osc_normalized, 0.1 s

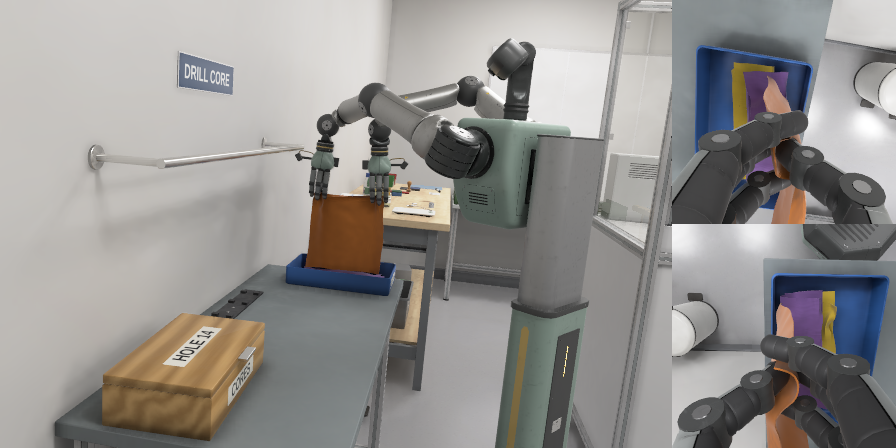R 550 -27 283, -6 -5 -100, -67 74 1, 0, tips 0 -5 144, 23 -6 144, 0 10 150, -23 -5 144. L 704 113 283, 4 6 -100, 67 -75 -2, 0, tips 0 3 144, 23 7 143, 0 -12 150, -23 2 144. Base. Camera -808 1428 534, 72 -67 -17, -67 -74 7

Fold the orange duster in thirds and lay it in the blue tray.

[-0.023, 0.022, -0.012, 0.003, 0.012, 0.002, 1.00, 0.000, 0.000, 0.000, 0.000, 0.000, 0.000, 0.000, 0.000, 0.000, 0.000, 0.000, 0.000, -0.026, 0.021, -0.008, 0.003, 0.009, 0.013, 1.00, 0.000, 0.000, 0.000, 0.000, 0.000, 0.000, 0.000, 0.000, 0.000, 0.000, 0.000, 0.000, 0.000, 0.000, 0.000]
